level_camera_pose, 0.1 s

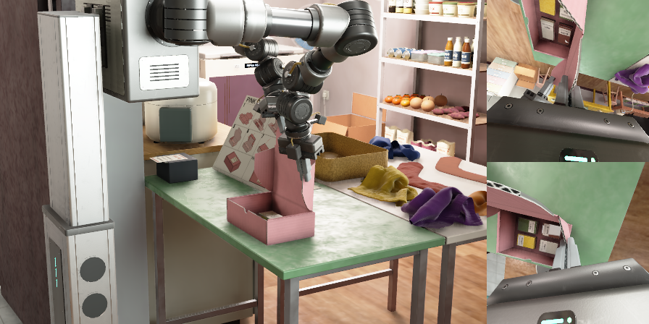R 165 527 1932, 18 95 27, 81 2 -59, 2. L 127 456 2094, 23 82 -53, 88 6 48, 2. Base. Camera 707, 0 24 97, 100 0 0
R541632733518595527581502441002 L532614773523582447588506548002 B500500500

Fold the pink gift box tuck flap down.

R541632733518595527581501441000 L531614773529582450588499548000
